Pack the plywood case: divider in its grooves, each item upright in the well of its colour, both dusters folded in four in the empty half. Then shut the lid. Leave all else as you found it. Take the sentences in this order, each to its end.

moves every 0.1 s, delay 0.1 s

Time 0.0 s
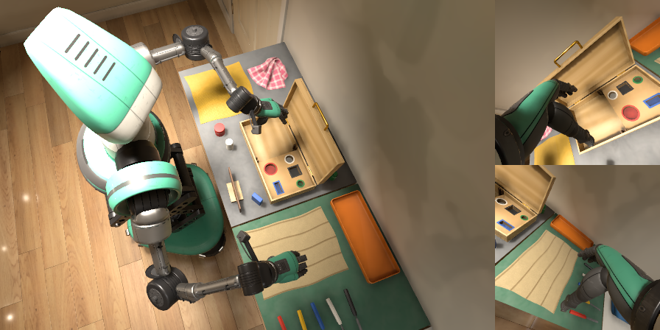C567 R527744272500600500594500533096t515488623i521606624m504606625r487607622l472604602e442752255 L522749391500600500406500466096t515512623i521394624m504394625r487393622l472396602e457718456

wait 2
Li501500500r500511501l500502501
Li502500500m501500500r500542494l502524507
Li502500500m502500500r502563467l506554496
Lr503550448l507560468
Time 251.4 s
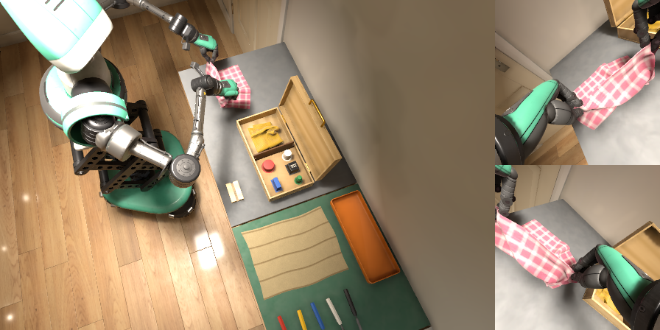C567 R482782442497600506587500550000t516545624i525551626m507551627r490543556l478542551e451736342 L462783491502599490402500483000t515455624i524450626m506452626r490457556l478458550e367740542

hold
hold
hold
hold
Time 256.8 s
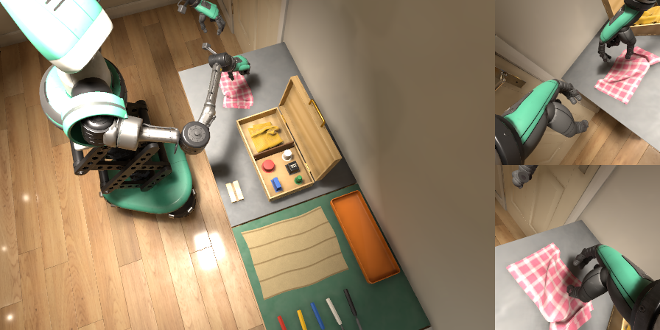C567 R492786474497600504572499569044t515518624i524576625m506576625r490540566l479540560e457739373 L461767521500600495401501513044t515483624i524424625m507424625r490460566l478461560e358729547

R492502513500482499500 L457489515503514500500
R493502511500482499500e501496507 L463490513503512500500
R493503511500482499500 L470492511502510500500
R493503510500482499500 L483496506
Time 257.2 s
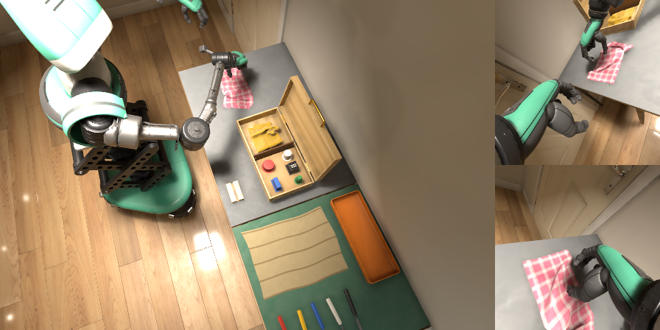C567 R489787480498600503550498586044t515518624i524576625m506576625r490540566l479540560e457738376 L444763528501600500405501531044t515483624i524424625m507424625r490460566l478461560e340720547

R493504510500482500500 L495499502
R494503510500482500500
R494504510499482499500 L501500500500500501500
R493503510499482499500
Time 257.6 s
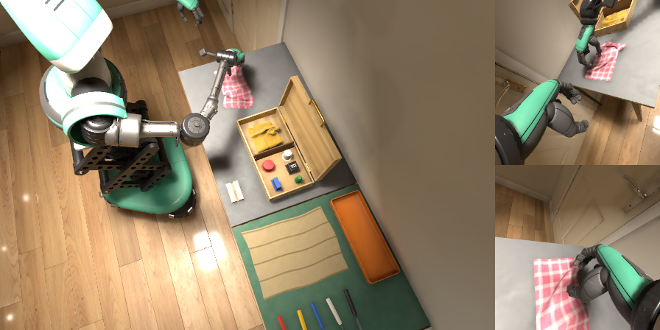C567 R486789485498600502525498597044t515518624i524576625m506576625r490540566l479540560e457738380 L441762529501600500406500534044t515483624i524424625m507424625r490460566l478461560e336717547

R493503510500482499500
R493503510500482499500
R493503510500482499500
R494502510500482499500
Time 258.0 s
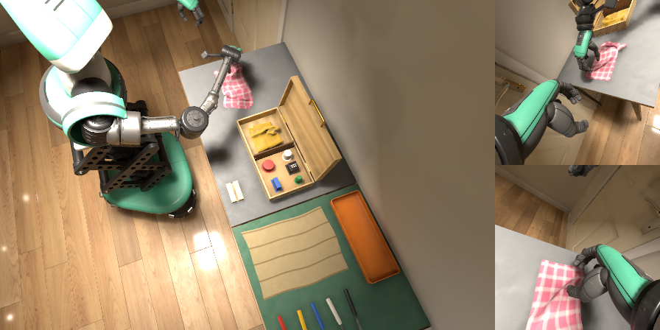C567 R483791489499600501498499600044t515518624i524576625m506576625r490540566l479540560e455739387 L441762529500600500406500534044t515483624i524424625m507424625r490460566l478461560e336717547

R494502510499482499500
R494503510499483499500
R494502509500484499500
R496501505500490500500
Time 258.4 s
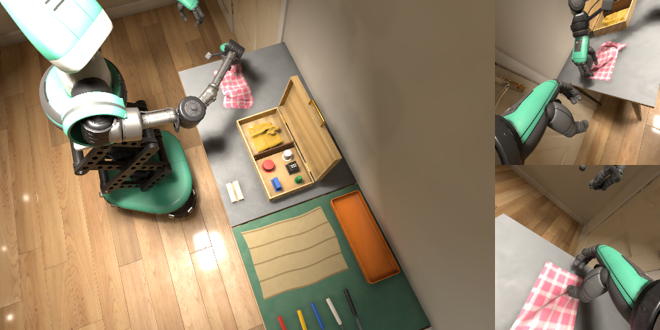C567 R481792494500600500472500596044t515518624i524576625m506576625r490540566l479540560e452738397 L441762529500600500406500534044t515483624i524424625m507424625r490460566l478461560e336717547

hold
hold
hold
R500500500
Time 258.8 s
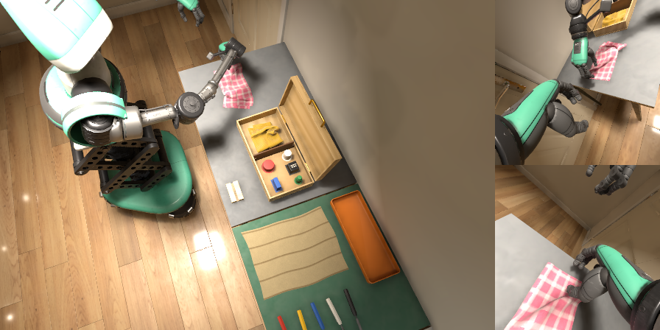C567 R480792494500600500467500594044t515518624i524576625m506576625r490540566l479540560e450738401 L441762528500600500406500534044t515483624i524424625m507424625r490460566l478461560e336717547

R499505499
R499514498500501499500
R500521497
R500523497501502500500
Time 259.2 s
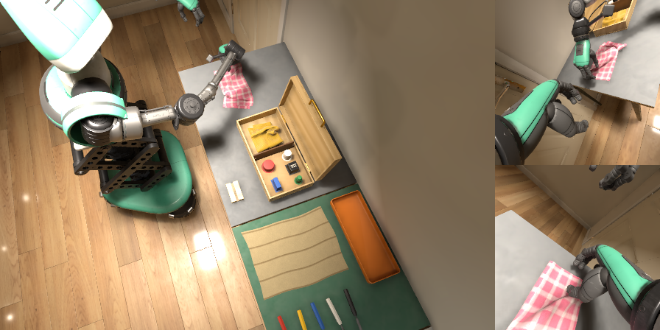C567 R480797494501600500468501595044t515518624i524576625m506576625r490540566l479540560e450739401 L441762529500600500406500534044t515483624i524424625m507424625r490460566l478461560e336717547

R499522498
R500518499
R500512500
R500507500
